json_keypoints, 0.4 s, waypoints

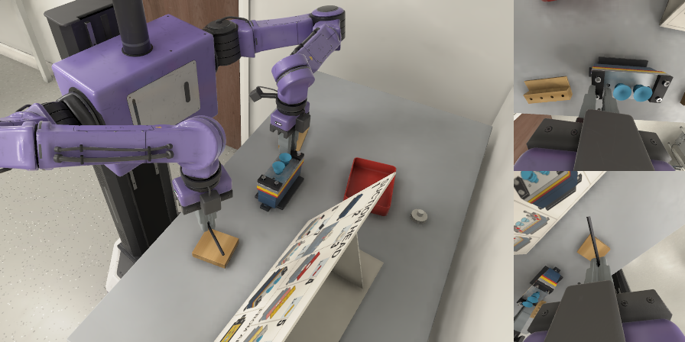R 420 -153 146, -1 0 -100, -37 -93 1, 4. L 374 165 95, 1 0 -100, 8 -100 0, 16. Base. Camera 819 -470 808, -45 53 -72, 75 66 1
{"right": {"points": [421.2, -152.8, 266.4, 424.6, -141.9, 146.3, 415.6, -164.6, 146.4]}, "left": {"points": [372.0, 164.6, 214.9, 375.0, 147.1, 94.8, 372.2, 183.2, 95.0]}, "base": [0.0, 0.0, 0.000]}

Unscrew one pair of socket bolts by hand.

{"right": {"points": [420.1, -156.7, 266.0, 423.0, -147.4, 146.0, 415.5, -166.1, 146.1]}, "left": {"points": [382.1, 181.1, 215.4, 383.8, 163.5, 95.5, 381.1, 197.9, 95.3]}, "base": [-0.2, 0.0, -0.003]}
